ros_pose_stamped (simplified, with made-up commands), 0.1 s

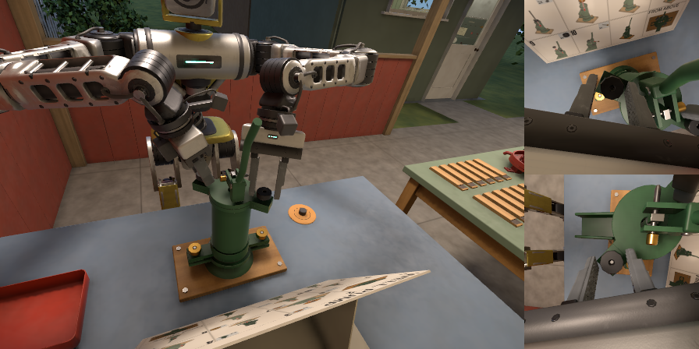R 419 -59 255, -9 36 -93, 97 26 0, 38. L 504 44 255, 33 -18 -93, -48 -88 0, 38. Base. Camera 846 -137 570, -73 36 -58, 37 92 11
right_pose: {position: {x: 0.4190, y: -0.0590, z: 0.2550}, orientation: {x: -0.596, y: -0.780, z: -0.115, w: 0.149}}
right_gripper: {position: 0.0377}
left_pose: {position: {x: 0.5038, y: 0.0437, z: 0.2551}, orientation: {x: 0.952, y: -0.241, z: 0.185, w: 0.045}}
left_gripper: {position: 0.0377}
base: {forward: 0.0000, left: 0.0000, turn_left: 0.000}

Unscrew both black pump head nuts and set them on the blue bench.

right_pose: {position: {x: 0.4185, y: -0.0588, z: 0.2551}, orientation: {x: -0.757, y: -0.626, z: -0.146, w: 0.120}}
left_pose: {position: {x: 0.5045, y: 0.0441, z: 0.2557}, orientation: {x: 0.871, y: -0.454, z: 0.169, w: 0.087}}
